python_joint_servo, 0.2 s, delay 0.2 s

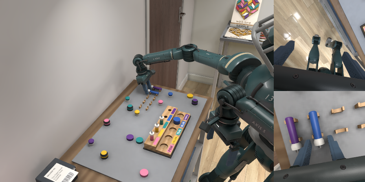R joints 75 73 -88 52 -80 94 20, 371 -606 29, -23 20 -95, 67 74 0, 38. L joints 117 43 -88 111 116 -101 71, 376 153 287, 0 0 -100, 0 -100 0, 110. Torso joints 384. Base. Camera 780 639 913, -22 -80 -56, -96 28 -3
right.servo_j([1.302, 1.280, -1.536, 0.908, -1.389, 1.643, 0.343])
right.gripper.move(0.038)
left.servo_j([2.034, 0.746, -1.535, 1.940, 2.022, -1.766, 1.245])
left.gripper.move(0.110)
torso.move(0.384)
base.move(0.000, 0.000, 0.000)

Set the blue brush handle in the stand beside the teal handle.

right.servo_j([1.302, 1.278, -1.536, 0.903, -1.389, 1.644, 0.339])
right.gripper.move(0.000)
